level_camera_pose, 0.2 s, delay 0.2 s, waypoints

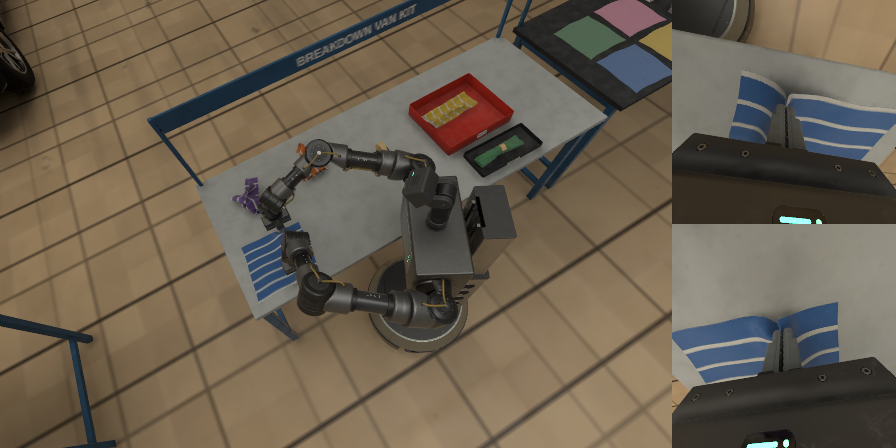R -364 1362 671, -1 100 -1, 89 2 46, 2. L -268 1361 476, -1 100 -1, -90 -1 -44, 1. Base. Camera 1407, -8 89 45, 100 9 0
R409840418499600499589502546002 L433840369499600499410499456001 B500500500

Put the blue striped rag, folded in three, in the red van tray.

R408828418500600499590500544005 L433827368500600500410500456000
